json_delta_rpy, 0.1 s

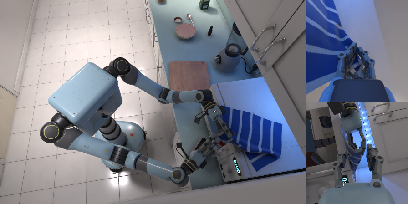R 670 173 333, 15 98 13, 11 -15 98, 55. L 722 219 347, 85 -53 7, -23 -25 94, 3. Camera 592 -163 1147, -28 36 -89, 81 59 -2

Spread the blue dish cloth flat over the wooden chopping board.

{"right": {"position": {"x": 1.5, "y": 2.5, "z": 1.3}, "rotation": {"roll": 1.2, "pitch": 1.4, "yaw": 1.2}, "grip": 0.52}, "left": {"grip": 0.06}}
